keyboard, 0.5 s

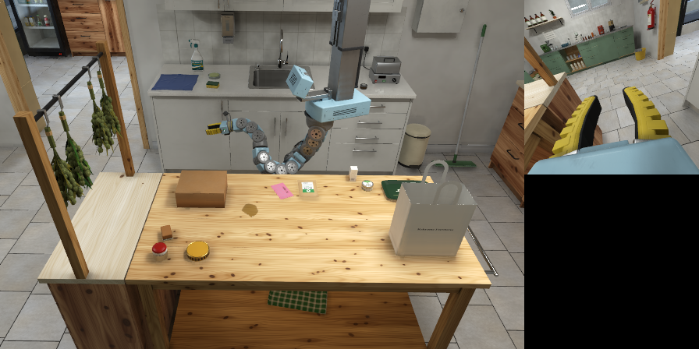R -320 1202 2162, -97 22 10, 11 0 99, 41. Base. Camera 2207, 0 58 82, 100 -1 0

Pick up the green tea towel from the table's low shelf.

> f121 s8 q2 l7 x1
